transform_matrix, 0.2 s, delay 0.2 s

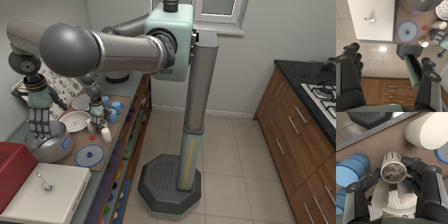R 433 92 910, 0 0 -100, 27 96 0, 47, tips 0 -30 144, 23 28 145, 0 35 147, -23 27 145. L 435 401 1220, 0 0 -100, 0 -100 0, 126, tips 0 76 145, 23 -74 147, 0 -74 147, -23 -74 147. Base. Camera -31 862 1723, 7 -75 -66, -99 -12 3
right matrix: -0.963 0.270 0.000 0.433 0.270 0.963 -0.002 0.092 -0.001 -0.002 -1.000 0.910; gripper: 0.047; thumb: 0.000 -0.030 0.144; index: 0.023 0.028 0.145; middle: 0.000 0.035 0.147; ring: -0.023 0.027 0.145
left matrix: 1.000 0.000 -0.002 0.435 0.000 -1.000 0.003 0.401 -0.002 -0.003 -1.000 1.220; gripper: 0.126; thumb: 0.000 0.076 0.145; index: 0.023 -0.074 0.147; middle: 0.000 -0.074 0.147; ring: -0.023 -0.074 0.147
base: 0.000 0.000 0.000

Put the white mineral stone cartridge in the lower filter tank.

right matrix: -0.963 0.270 0.000 0.433 0.270 0.963 -0.002 0.092 -0.001 -0.002 -1.000 0.917; gripper: 0.032; thumb: 0.000 0.001 0.132; index: 0.023 0.011 0.141; middle: 0.000 0.007 0.140; ring: -0.023 0.011 0.141
